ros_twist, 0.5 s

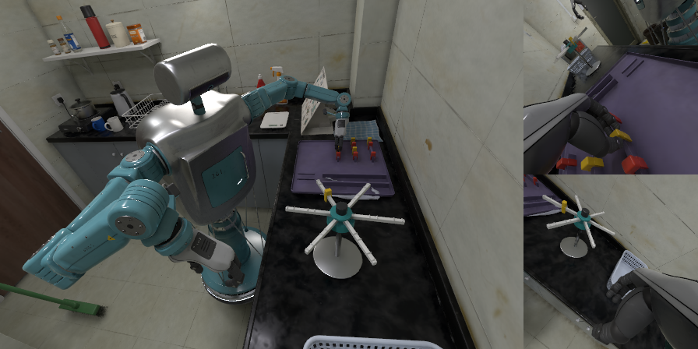R 489 -309 312, -24 -9 -97, 84 47 -26, 52, tips 15 14 124, 21 80 125, 4 80 125. L 318 574 56, 1 -1 -100, -49 87 -2, 10, tips 15 -34 124, 23 -59 126, 6 -59 126. Base. Camera 782 -398 766, -58 53 -62, 75 65 -14

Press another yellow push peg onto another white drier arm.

right_twist: {linear: {x: 0.000, y: 0.000, z: 0.000}, angular: {x: 0.00, y: 0.00, z: 0.00}}
right_gripper: {position: 0.052}
right_thumb: {thumb_x: 0.000, thumb_y: 0.000, thumb_z: 0.000}
right_index: {index_x: 0.000, index_y: 0.000, index_z: 0.000}
right_middle: {middle_x: 0.000, middle_y: 0.000, middle_z: 0.000}
left_twist: {linear: {x: 0.000, y: 0.000, z: 0.049}, angular: {x: 0.00, y: 0.00, z: 0.00}}
left_gripper: {position: 0.000}
left_thumb: {thumb_x: 0.000, thumb_y: 0.000, thumb_z: 0.000}
left_index: {index_x: 0.000, index_y: 0.000, index_z: 0.000}
left_middle: {middle_x: 0.000, middle_y: 0.000, middle_z: 0.000}
cmd_vel: {linear: {x: 0.000, y: 0.000}, angular: {z: 0.000}}
